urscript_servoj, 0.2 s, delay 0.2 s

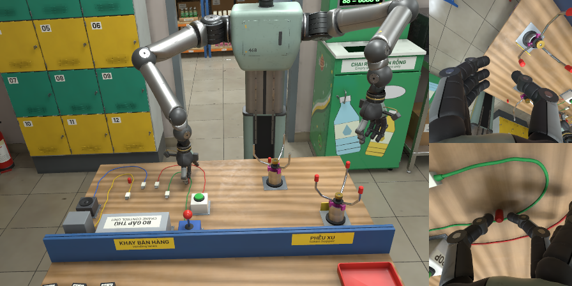R joints 80 53 -124 99 -49 -12 -43, 438 -337 25, 0 0 -100, -100 7 0, 22, tips 0 -21 145, 23 102 129, 0 19 146, -23 99 132. L joints 120 50 -129 96 -72 18 -99, 544 362 299, -1 -1 -100, 62 -78 0, 37, tips 0 28 145, 23 -26 147, 0 -26 146, -23 -26 146. Torso joints 903. Base. Camera 1760 -17 996, -85 -12 -51, -11 99 -5
servoj([1.3966, 0.9258, -2.1586, 1.7196, -0.8588, -0.2065, -0.7464]) # right
rq_move(211) # right
set_thumb([0.000, -0.021, 0.145]) # right
set_index([0.023, 0.102, 0.129]) # right
set_middle([0.000, 0.019, 0.146]) # right
set_ring([-0.023, 0.099, 0.132]) # right
servoj([2.0902, 0.8695, -2.2598, 1.6714, -1.2604, 0.3064, -1.7365]) # left
rq_move(181) # left
set_thumb([0.000, 0.028, 0.145]) # left
set_index([0.023, -0.026, 0.147]) # left
set_middle([0.000, -0.026, 0.146]) # left
set_ring([-0.023, -0.026, 0.146]) # left
set_torso([0.903])
set_base([0.000, 0.000, 0.0000])

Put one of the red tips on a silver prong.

servoj([1.3934, 0.9240, -2.1589, 1.7125, -0.8555, -0.2028, -0.7523]) # right
rq_move(234) # right
set_thumb([0.000, -0.015, 0.145]) # right
set_middle([0.000, 0.013, 0.146]) # right
set_ring([-0.023, 0.103, 0.129]) # right
rq_move(182) # left
set_base([0.000, 0.000, 0.0004])
